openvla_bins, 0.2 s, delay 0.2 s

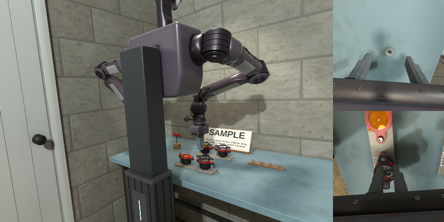R 182 191 1024, 7 99 11, 66 -13 74, 17. L -211 242 1333, 7 99 11, -66 13 -74, 65. Base. Camera 439, -7 -99 -11

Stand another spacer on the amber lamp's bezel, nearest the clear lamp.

118 128 133 128 128 127 29 128 128 128 128 128 128 150 128 128 128
